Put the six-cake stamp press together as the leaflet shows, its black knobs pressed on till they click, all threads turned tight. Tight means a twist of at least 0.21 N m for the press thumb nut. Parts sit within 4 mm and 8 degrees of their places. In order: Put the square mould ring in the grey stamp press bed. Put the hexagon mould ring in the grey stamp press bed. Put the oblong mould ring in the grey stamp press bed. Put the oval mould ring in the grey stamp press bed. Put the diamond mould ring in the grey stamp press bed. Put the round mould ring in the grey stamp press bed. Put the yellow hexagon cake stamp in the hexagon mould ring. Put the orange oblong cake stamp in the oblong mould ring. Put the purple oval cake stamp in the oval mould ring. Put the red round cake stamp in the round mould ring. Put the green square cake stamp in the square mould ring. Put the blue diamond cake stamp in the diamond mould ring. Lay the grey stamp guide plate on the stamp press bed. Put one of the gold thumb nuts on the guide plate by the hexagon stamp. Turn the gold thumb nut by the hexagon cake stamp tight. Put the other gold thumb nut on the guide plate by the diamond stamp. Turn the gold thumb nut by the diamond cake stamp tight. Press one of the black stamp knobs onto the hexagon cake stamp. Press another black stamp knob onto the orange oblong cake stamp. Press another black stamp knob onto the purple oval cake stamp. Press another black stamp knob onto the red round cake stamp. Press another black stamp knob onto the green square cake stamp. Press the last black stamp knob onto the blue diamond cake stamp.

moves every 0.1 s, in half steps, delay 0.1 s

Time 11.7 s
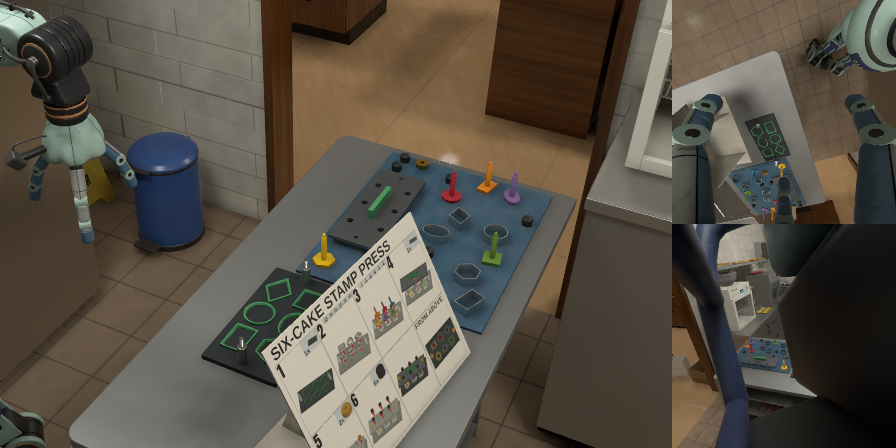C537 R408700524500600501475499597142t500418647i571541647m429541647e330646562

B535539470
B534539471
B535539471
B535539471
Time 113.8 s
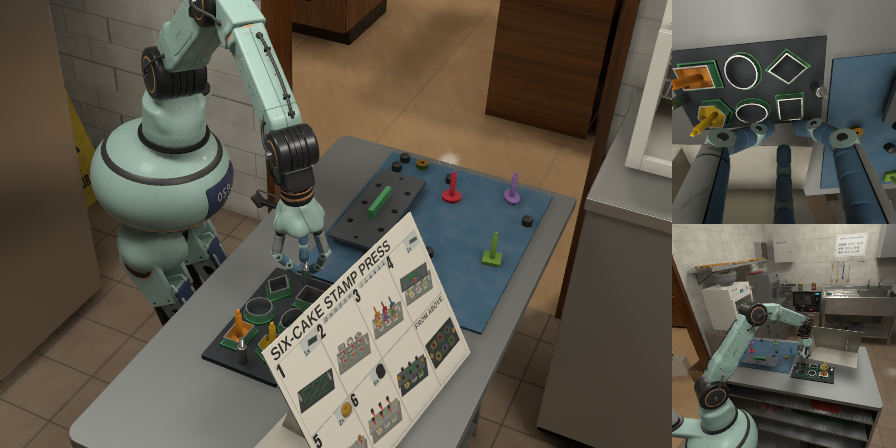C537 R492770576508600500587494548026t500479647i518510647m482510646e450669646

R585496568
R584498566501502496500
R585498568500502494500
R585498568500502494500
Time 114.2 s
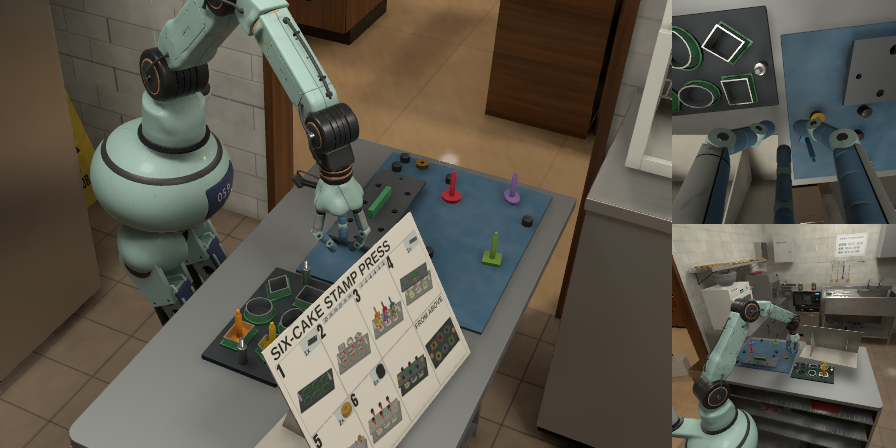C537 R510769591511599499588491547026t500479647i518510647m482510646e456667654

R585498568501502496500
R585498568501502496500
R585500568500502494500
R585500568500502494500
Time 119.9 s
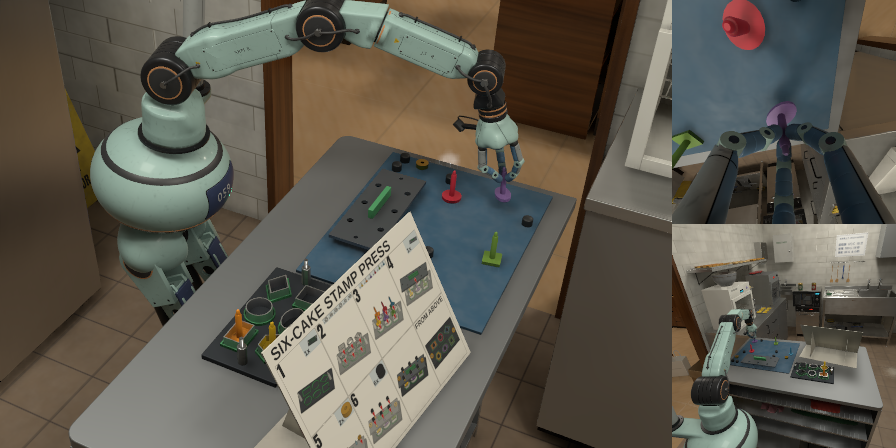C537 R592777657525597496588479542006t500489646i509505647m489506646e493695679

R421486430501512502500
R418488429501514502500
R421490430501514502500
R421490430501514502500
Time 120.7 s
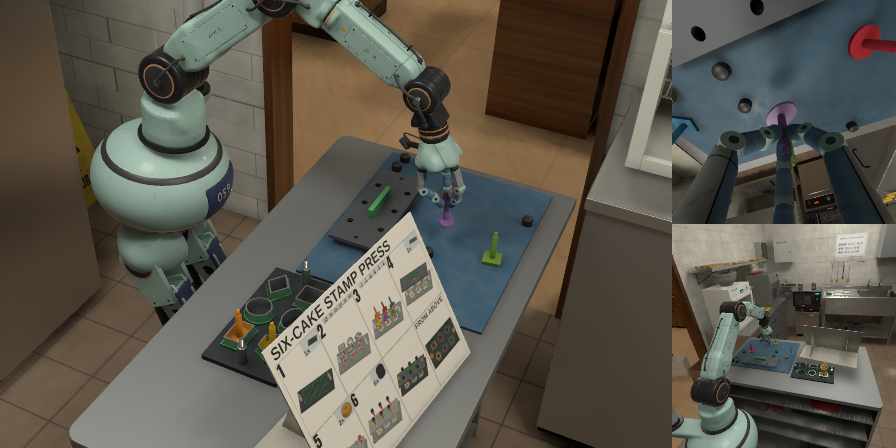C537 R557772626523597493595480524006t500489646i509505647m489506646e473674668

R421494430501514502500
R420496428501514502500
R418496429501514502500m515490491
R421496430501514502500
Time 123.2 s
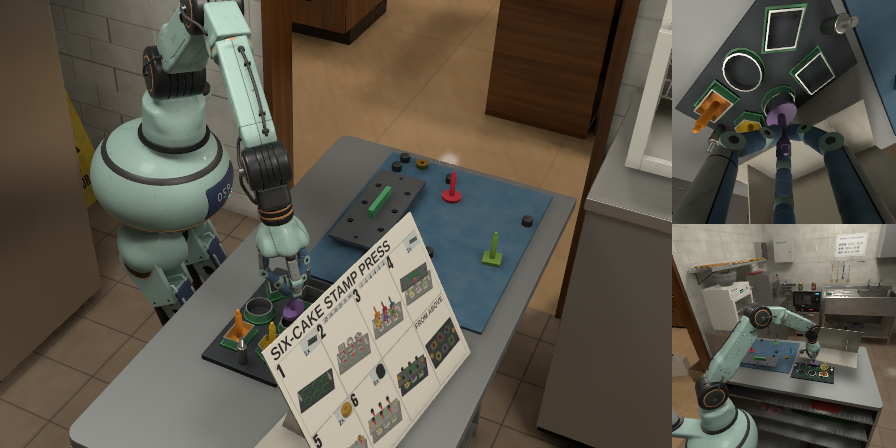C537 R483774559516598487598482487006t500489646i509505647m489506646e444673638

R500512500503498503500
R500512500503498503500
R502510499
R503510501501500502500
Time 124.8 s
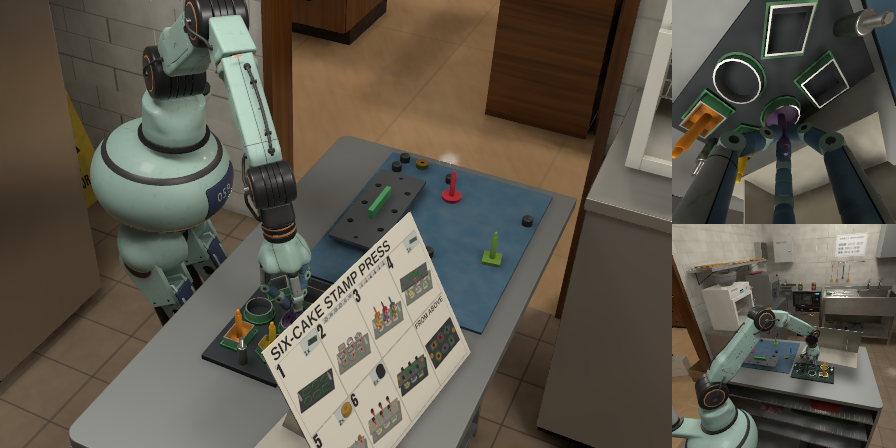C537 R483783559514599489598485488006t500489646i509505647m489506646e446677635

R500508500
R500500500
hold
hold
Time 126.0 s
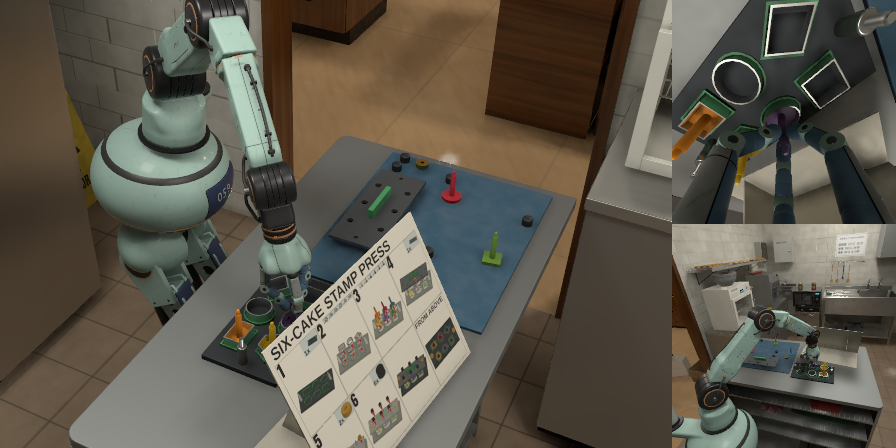C537 R483783559514599490598485488010t500488646i511506647m488507647e446677635

R503460503t500492500i507504500m494504500
R518454521t500494500m496503500
R536460543t500497500i503502500m498502500
R554468564501498502500
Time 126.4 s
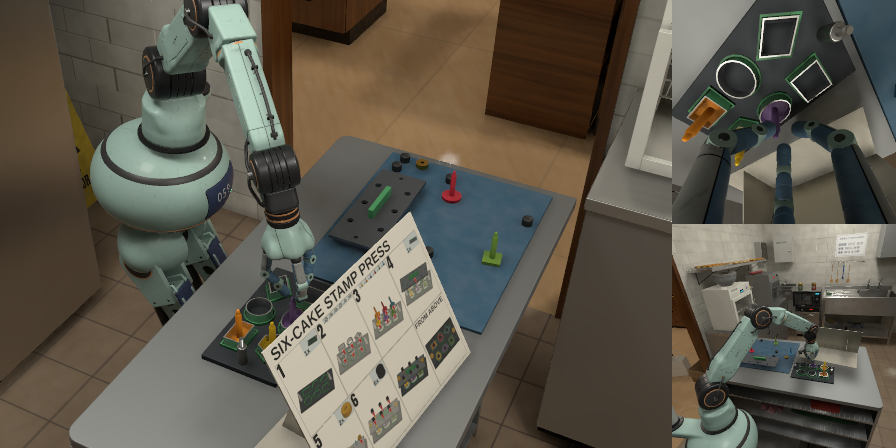C537 R487774563514598489598485488024t500480646i517510647m483510647e446672641

R565478577503496501500
R569486584503496503500
R570490586503494503500
R570492586503494503500
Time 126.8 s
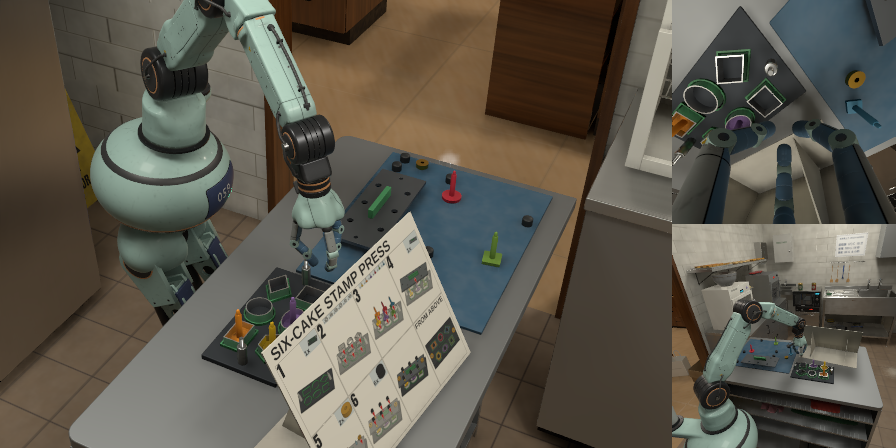C537 R501770581512599491599487491024t500480646i517510647m483510647e451667651

R569494584504494505500
R569496584506494504500
R572496585505494502500
R572496585503494503500
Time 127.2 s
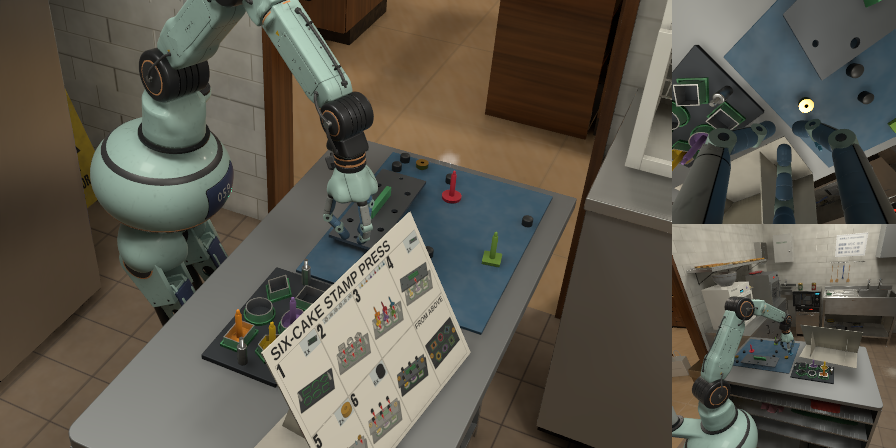C537 R514769598509599493599490494024t500480646i517510647m483510647e455665657

R569498584503494503500
R569498584503494503500
R569500584504494505500
R569500582504494505500
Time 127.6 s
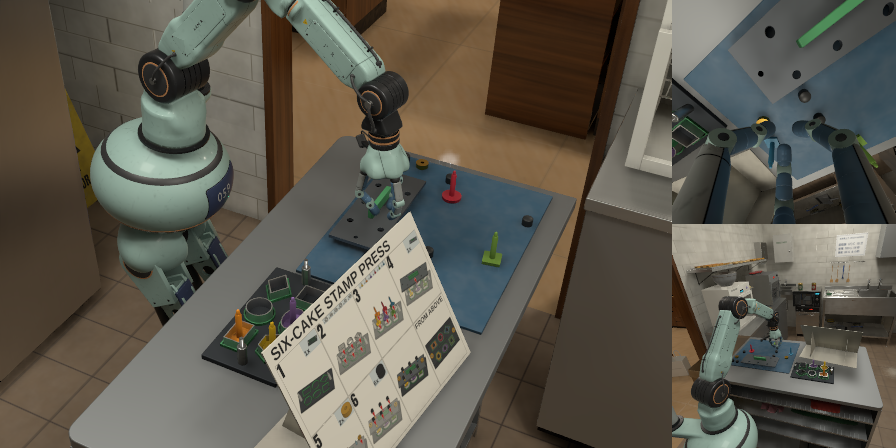C537 R531769619506600496600494499024t500480646i517510647m483510647e464666666

R572502585505494502500
R569502584503494503500
R569502584503494503500
R569504584503494503500
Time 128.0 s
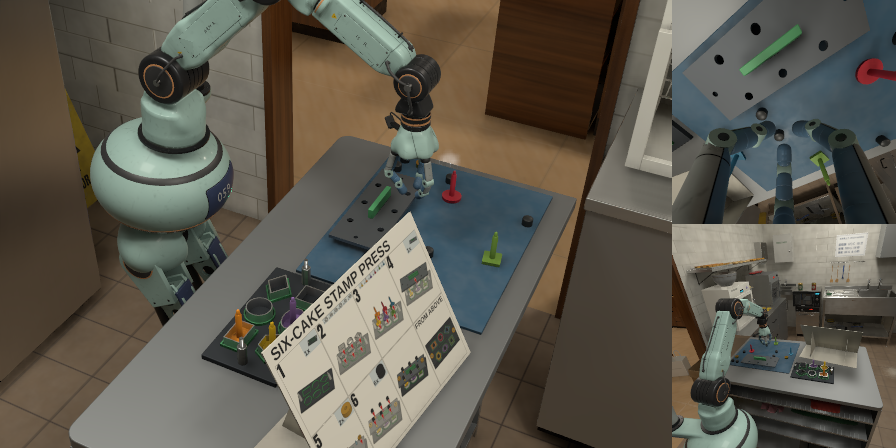C537 R546769638503600498600498503024t500480646i517510647m483510647e472670672

R572506585503494503500
R569508582503494503500
R566510579
R558512569
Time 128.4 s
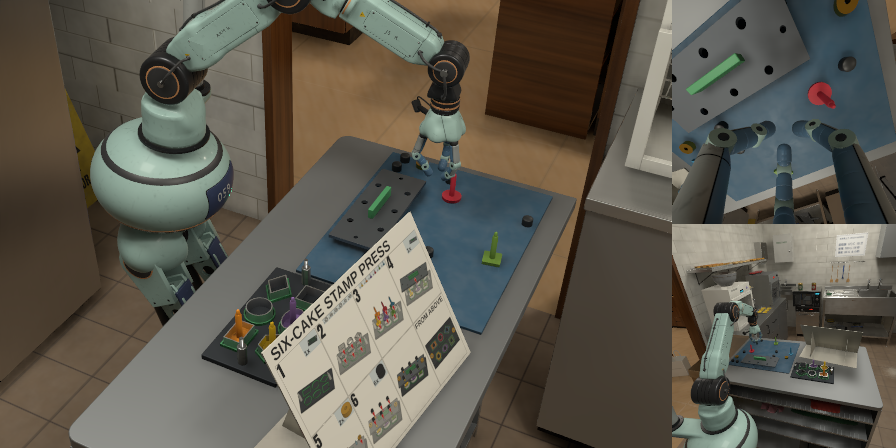C537 R561771656500600499600500507024t500480646i517510647m483510647e482678679

R547514556502498499500
R533514539
R519514523
R508508512
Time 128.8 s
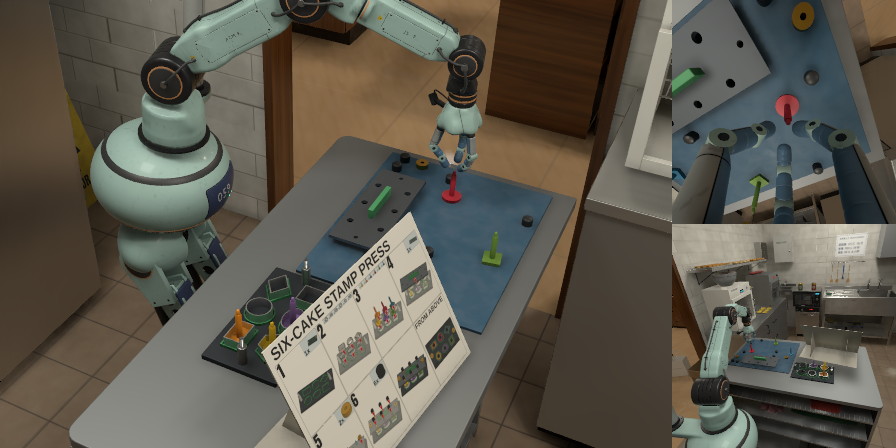C537 R568774666500600500600500508024t500480646i517510647m483510647e487684682

hold
hold
hold
hold
R497514499
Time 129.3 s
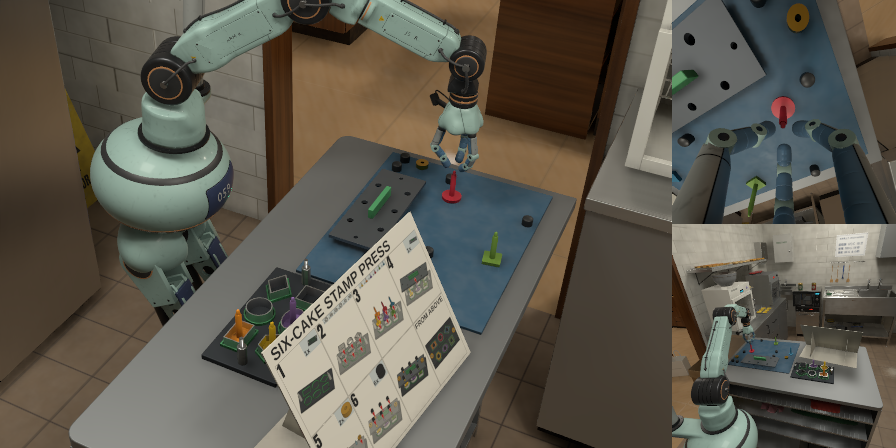C537 R568774666500600500600500508024t500480646i517510647m483510647e487684682

R497530499
R498536501
R498536501
R498532501
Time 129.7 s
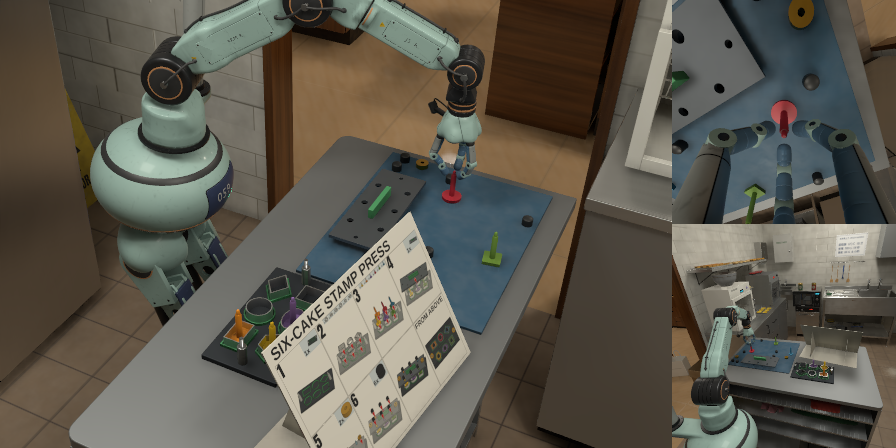C537 R568781666500600500600500508024t500480646i517510647m483510647e489686682

R500526500
R500516500
hold
hold
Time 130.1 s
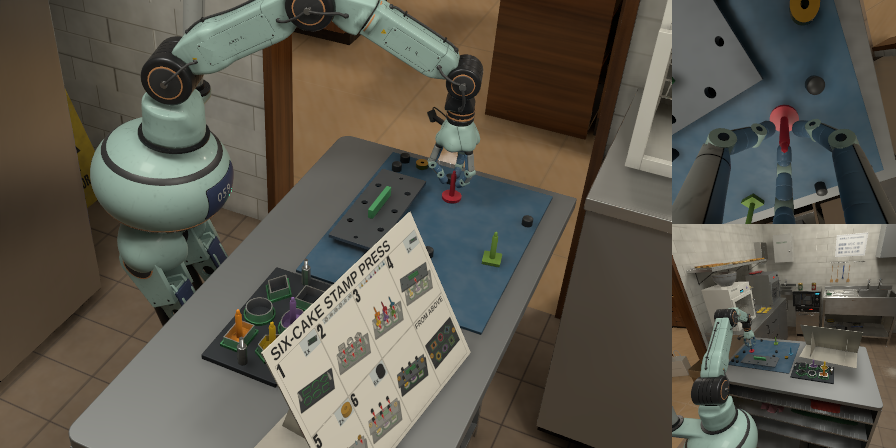C537 R568785666500600500600500508024t500480646i517510647m483510647e489687682

hold
Rt500505500i495497500m504497500
hold
Rm504497500
Rt500505500i495497500m505497500
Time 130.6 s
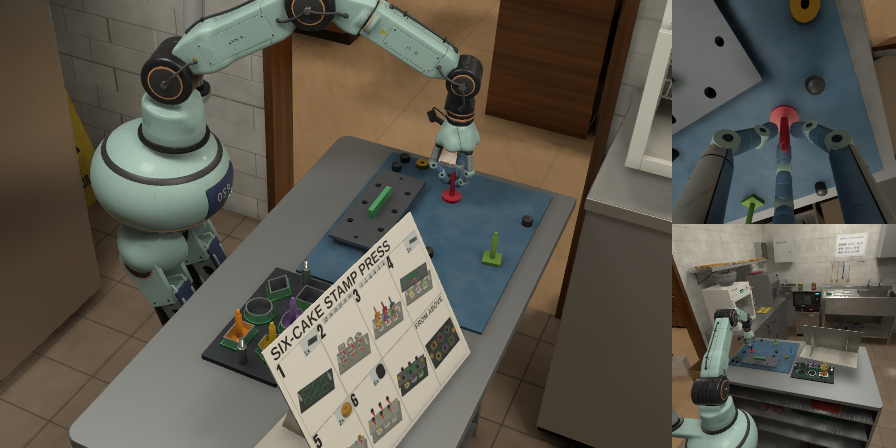C537 R568785666500600500600500508015t500485646i513507647m486508647e489687682

Ri495497500m505498500
Rt500505500i495497500m505498500
Rt500503500i499500499m501500499
Rt500504498i493496496m507496496
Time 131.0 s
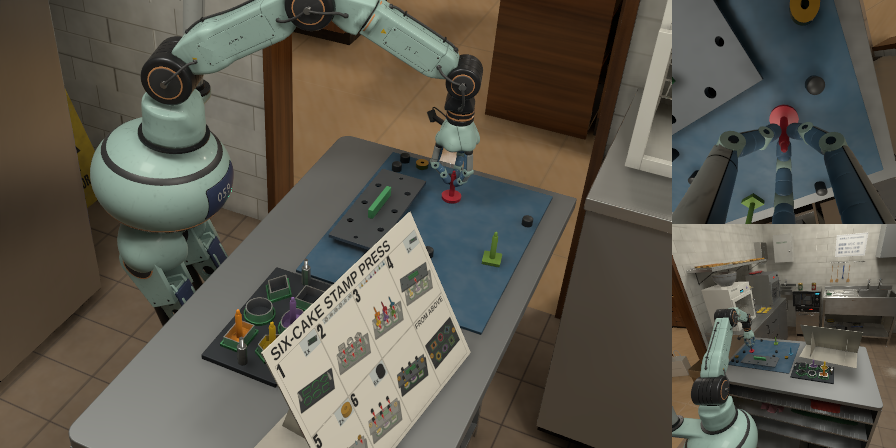C537 R568785666500600500600500508009t500488647i511506648m489507648e489687682

Rt500509495i486492491m513492492
Rt500512493i482489488m518490489
Ri483490489
Ri483491489
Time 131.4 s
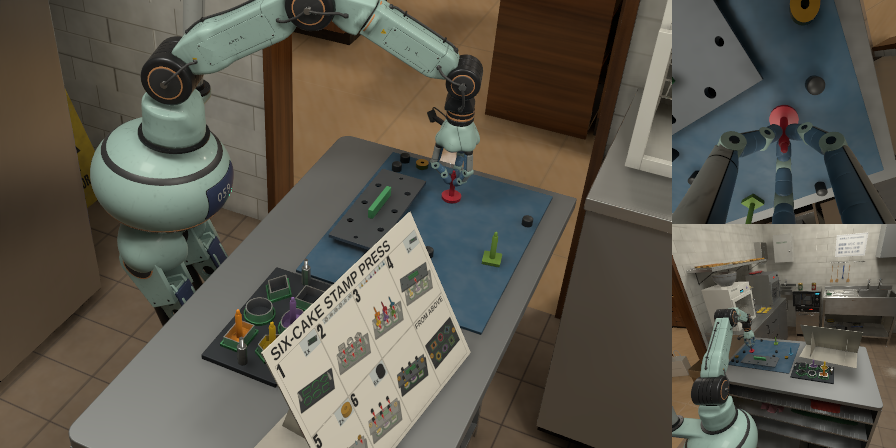C537 R568785666500600500600500508006t500489646i510505647m490506646e489687682

Rm516491490
hold
hold
R499480498
R494460496
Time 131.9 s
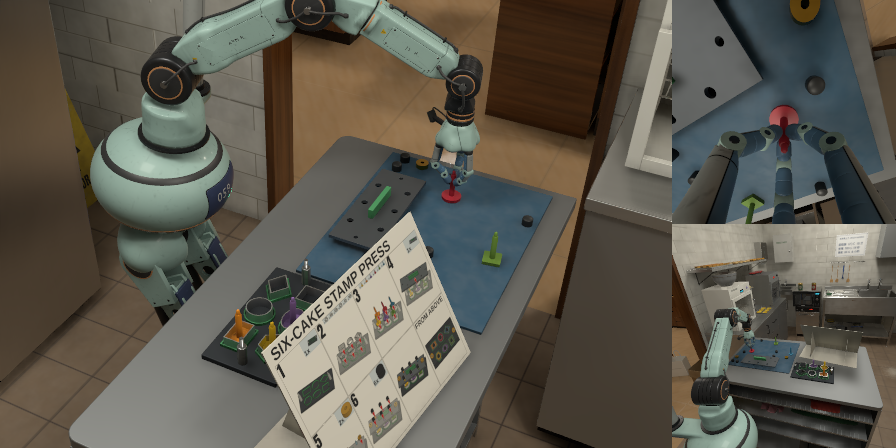C537 R568784666500600500600500508006t500489646i510505646m490506646e489687682

R478448480
R462448463
R446452447
R433458436
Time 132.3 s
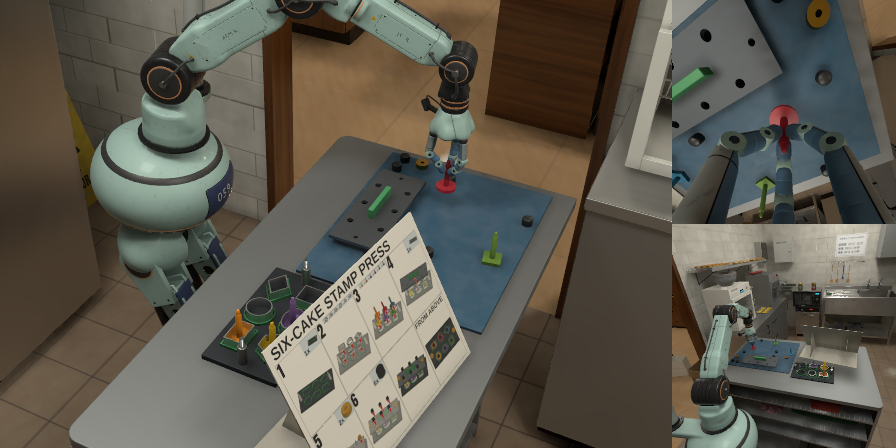C537 R560772659501600500600499508006t500489646i510505646m490506646e481678679

R427466430
R424472427
R424478427499500503500
R424480427
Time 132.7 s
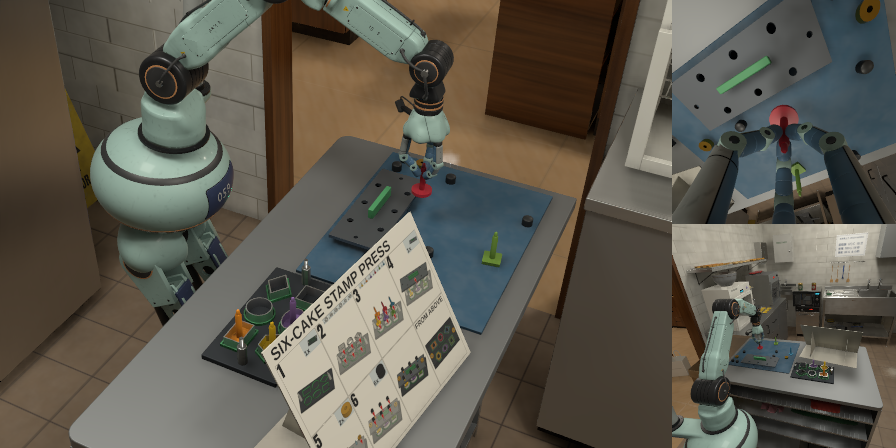C537 R546766645501600500600499508006t500489646i510505646m490506646e473670675

R423484425
R423486425
R421488426
R423490425
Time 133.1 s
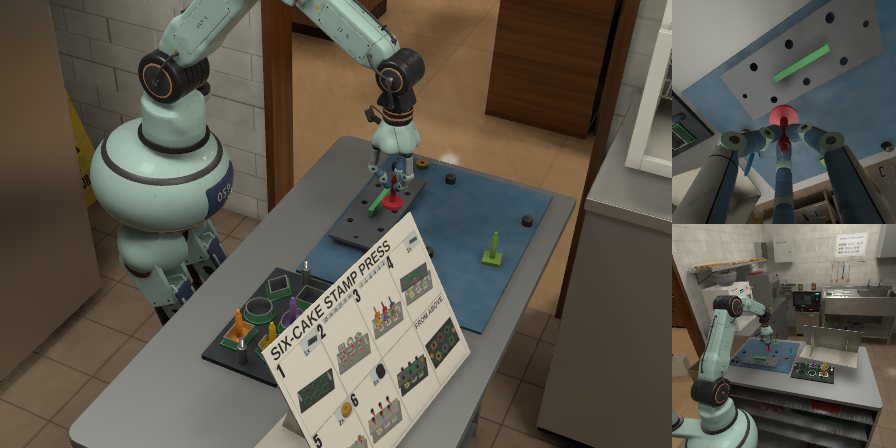C537 R527763626500600500600500508006t500489646i510505646m490506646e461663669

R424492427
R424494427
R423496425
R421498424i483492490
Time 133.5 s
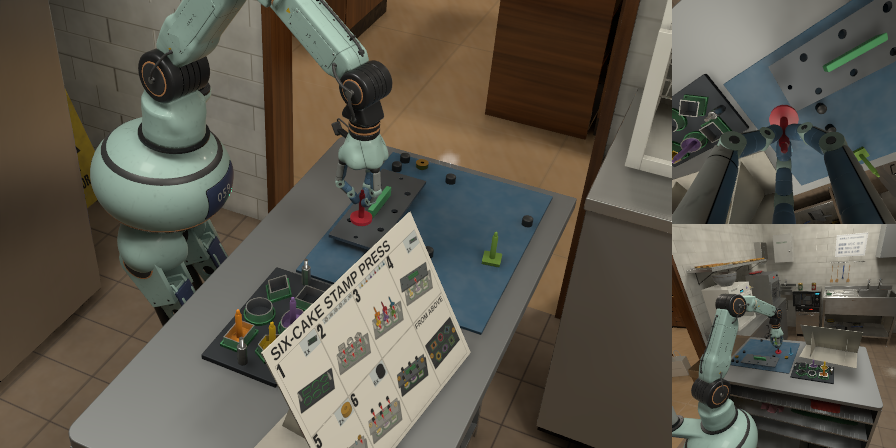C537 R511761610500600500600500508006t500489646i510505646m490506646e454661664

R421500426
R423502425
R423504425
R423508425
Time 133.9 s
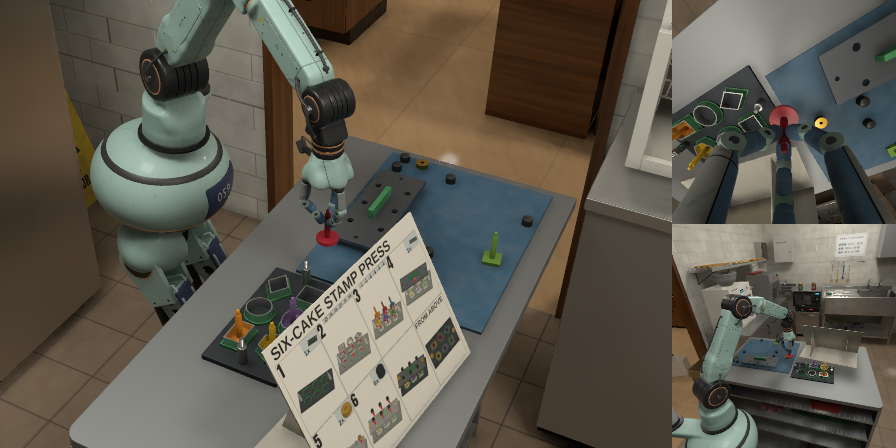C537 R494762593500600500600500508006t500489646i510505647m490506646e448662657

R424510427
R423514425
R426518428
R429524431
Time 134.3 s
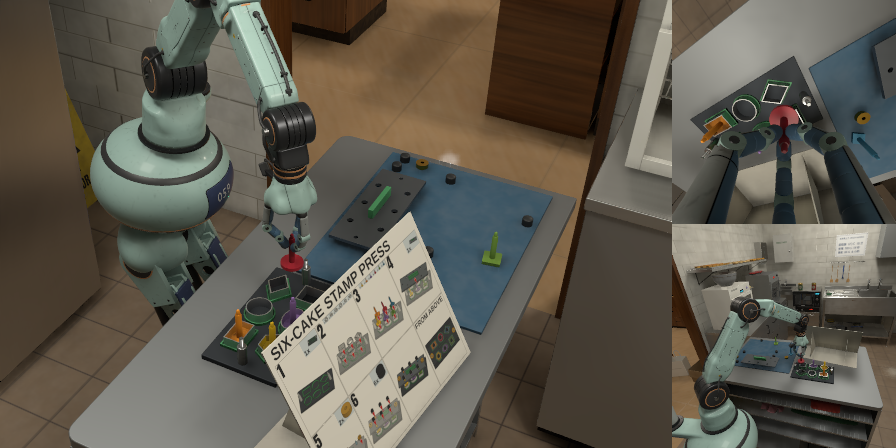C537 R477765576500600500600500508006t500489646i510505647m490506646e444665648

R442528444
R456534458
R474532475
R487526488
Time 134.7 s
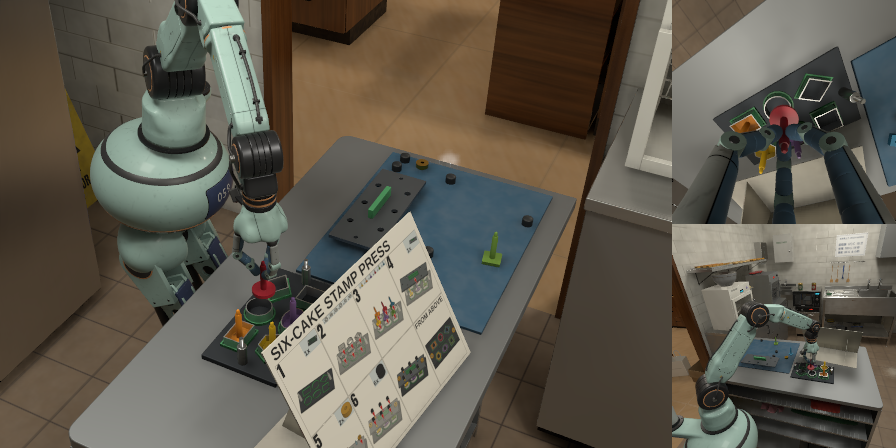C537 R467772567500600500600500508006t500489646i510505647m490506646e441670640

R494514496
hold
hold
hold
hold
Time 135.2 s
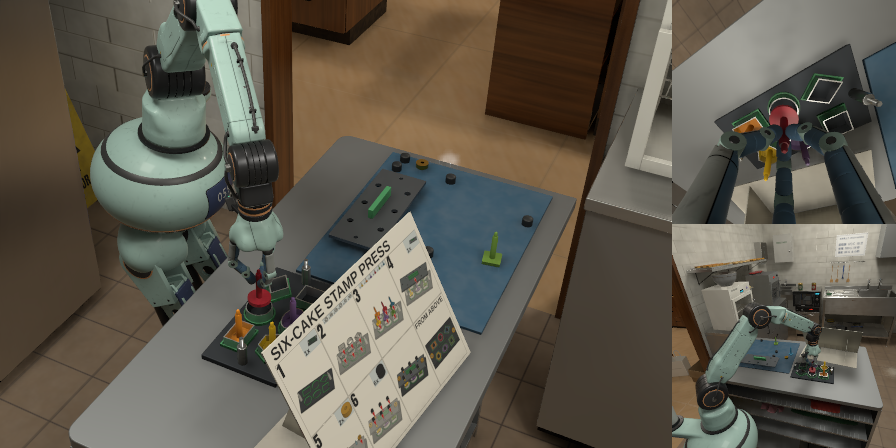C537 R467774566500600500600500508006t500489646i510505647m490506646e441671639

R500504500
R500508500
R498510501501500497500
R498510501
R498510501
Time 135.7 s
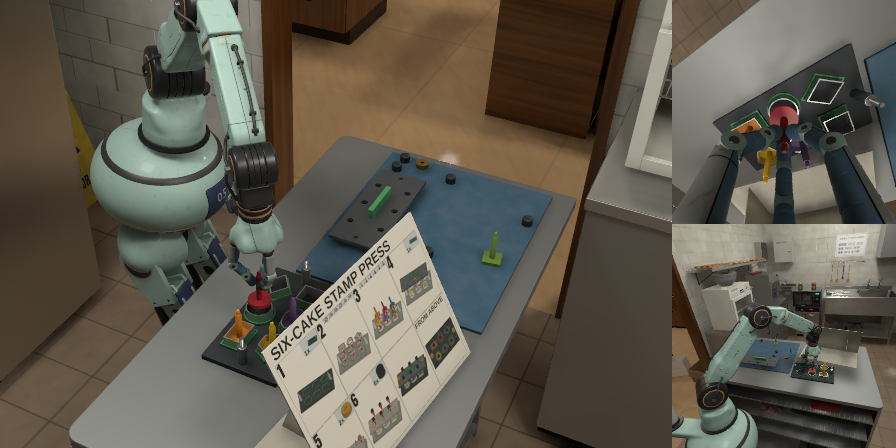C537 R467775566501600500600499508006t500489646i510505647m490506646e441671638

R498510501
R498510501
R500510500
R500512500
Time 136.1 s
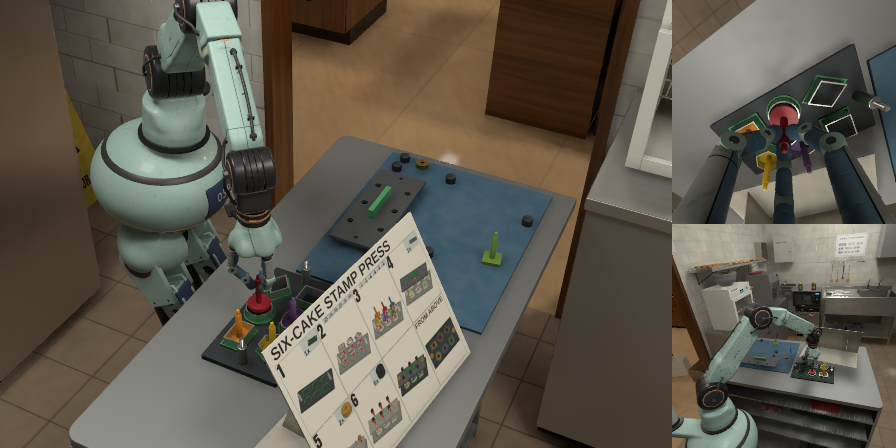C537 R466778566501600501600499508006t500489646i510505647m490506646e441672638

R500512500
R500510500
R500510500
R500512500
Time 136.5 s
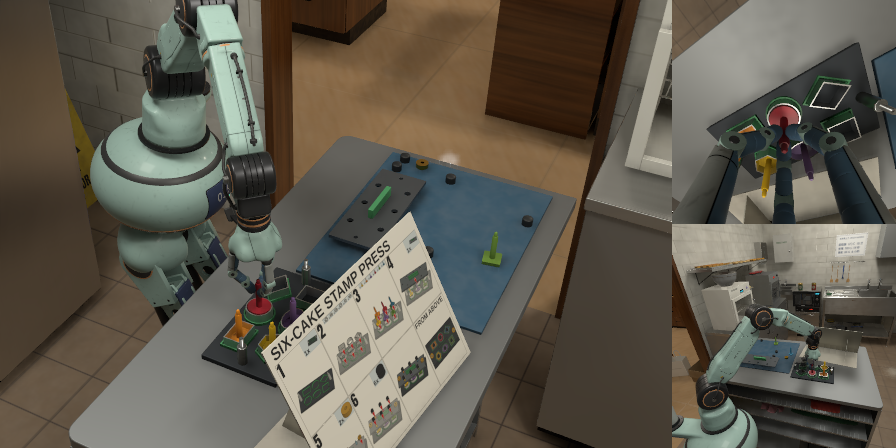C537 R466780566501600500600499508006t500489646i510505647m490506646e441673637

R500512500
R500510500
R500510500
R500510500
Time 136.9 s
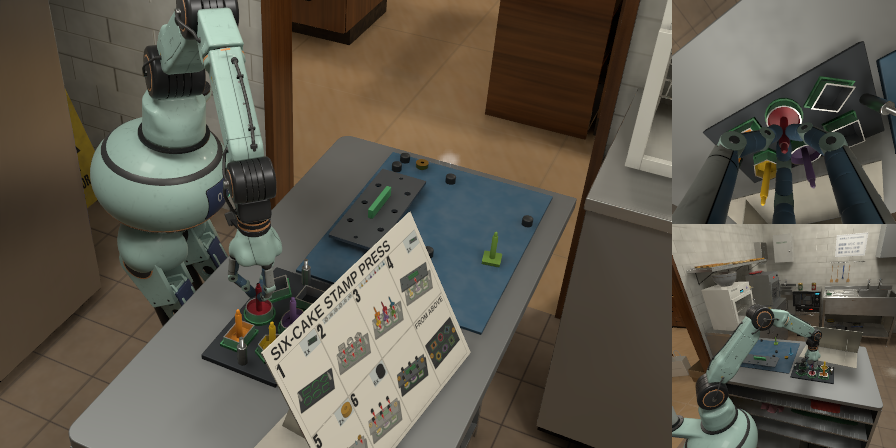C537 R466782566501600500600499508006t500489646i510505647m490506646e442674636

R500512500
R500510500
R500500500
hold
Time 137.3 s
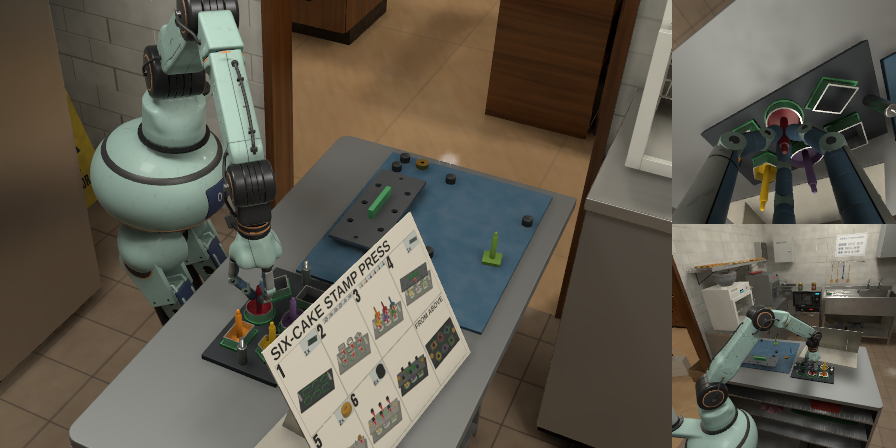C537 R466784566501600500600499508006t500490646i510505646m490506646e442674636

R500500500
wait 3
Rt500507496i489496494m510494494
R500498500t500501499i498499499m502499499
Rt500498500i501501500m499501500
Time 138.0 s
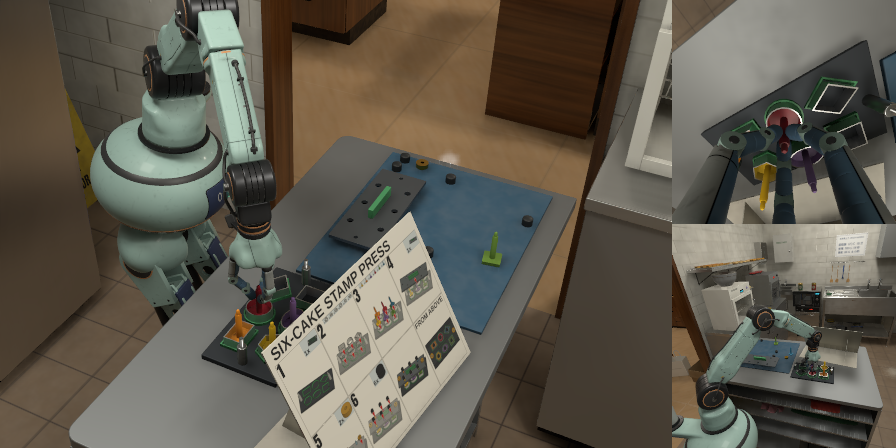C537 R466783566501600500600499508007t500489646i510505647m489506646e442674636

R500494500t500496500i503502500m497502500
R500478500t500492500i507504500m494504500
R505460502t500492500i508505499m492505499
R525454512i506504500m495503500
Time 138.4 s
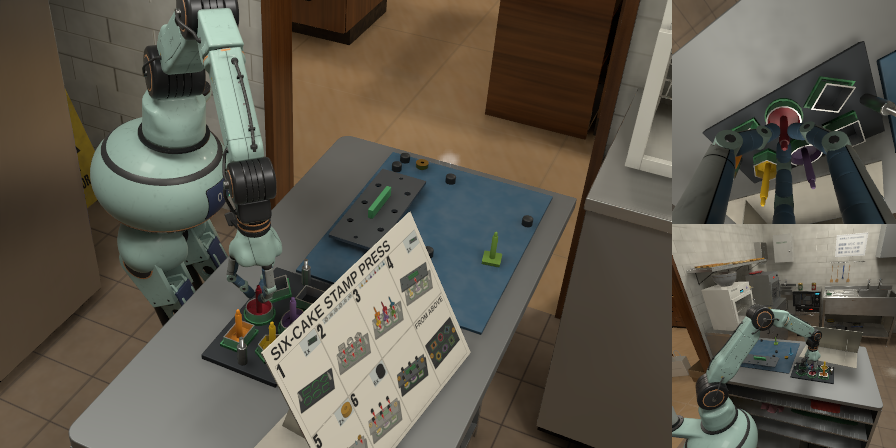C537 R466780566501600500600499508017t500483646i514508647m485508647e441672638

R552458522i503502500
R577468532499500498500
R593478542499500496500
R599486546498500494500
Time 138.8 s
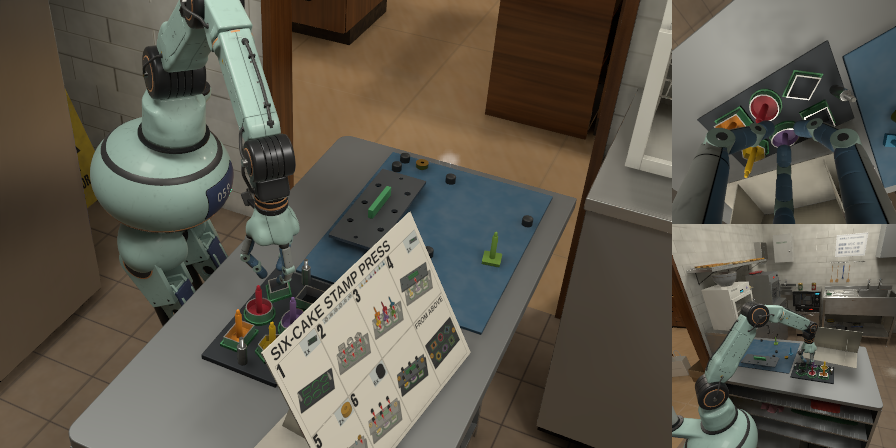C537 R477772571502600500600498508026t500479646i518511646m481511646e444670642

R599490548497500492500
R599492548497500492500
R599494548497500492500
R601496547497500492500
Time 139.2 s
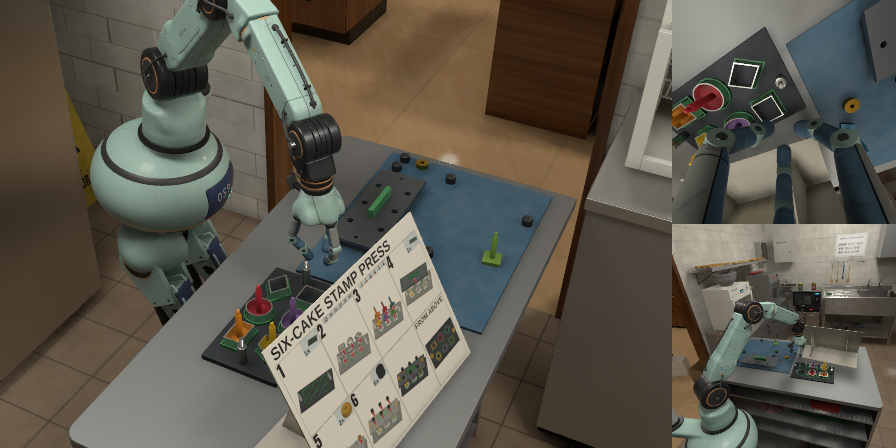C537 R501770583506600498599494508026t500479646i518511646m481511647e454669650

R601496545497500492500
R601498545495500493500
R601500545495500493500
R602500545497500491500
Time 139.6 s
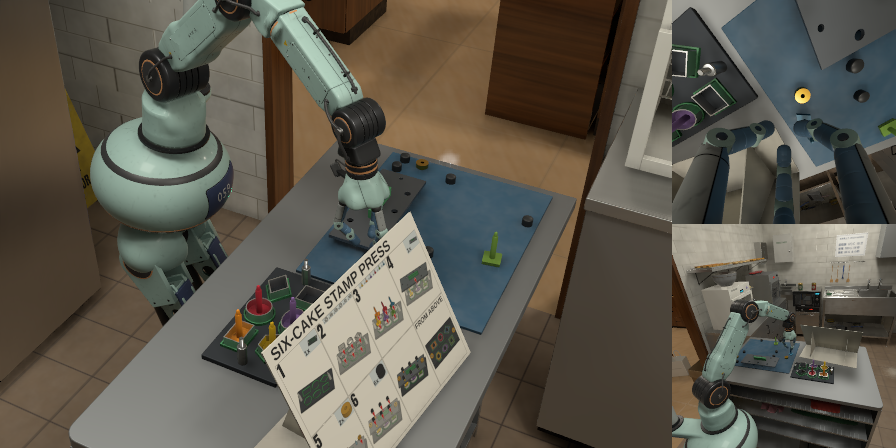C537 R523769593511599494599490508026t500479646i518511646m481511647e462672654

R601500541497500491500
R603502540495500493500
R602504538495500493500
R604504536497500492500
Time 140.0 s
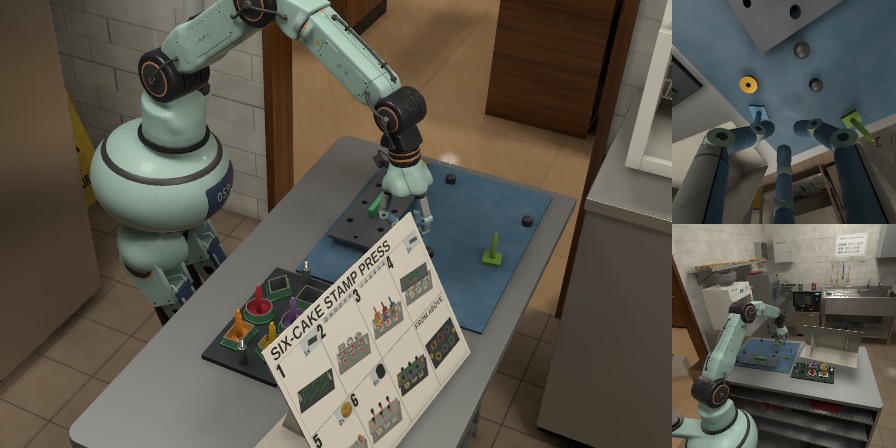C537 R545769603516598492599485508026t500479646i518511646m481511647e472678658

R605506533497500492500
R605508529497500492500
R599510523495500493500
R588512516
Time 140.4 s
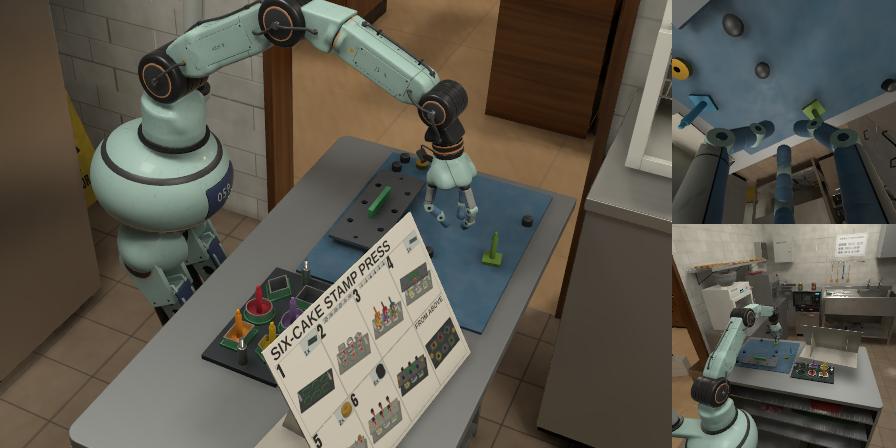C537 R568770610520597490598481509026t500479646i518511646m481511647e484692659

R574514510
R551514506
R532514501
R515508499
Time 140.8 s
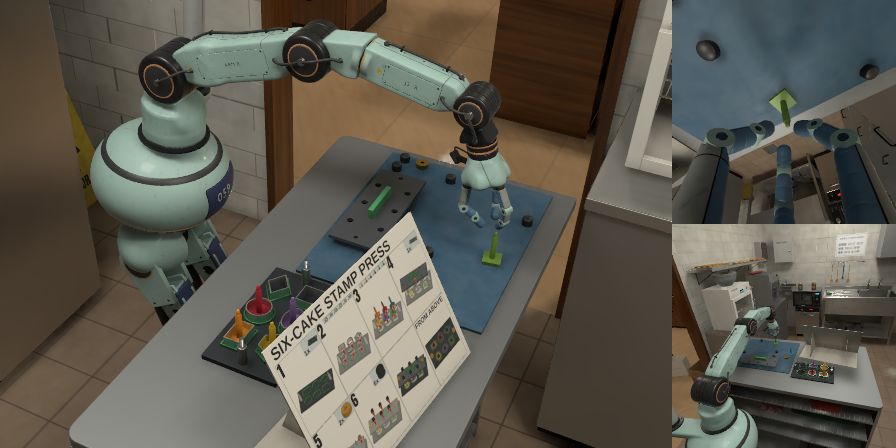C537 R582773612521597489598480509026t500479646i518511646m481511647e492709658

hold
hold
R500500500
hold
